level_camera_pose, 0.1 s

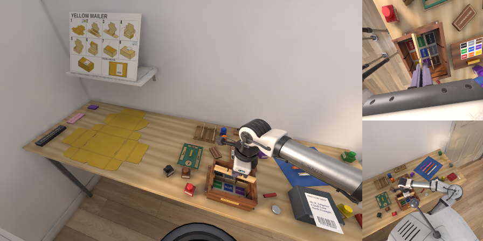R 209 504 274, 1 100 1, 37 -1 93, 3. Base. Camera 655, 0 65 76, 100 0 0
R552626318501600501537499593003 B500500500

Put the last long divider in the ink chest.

R553629315501600500530500595000
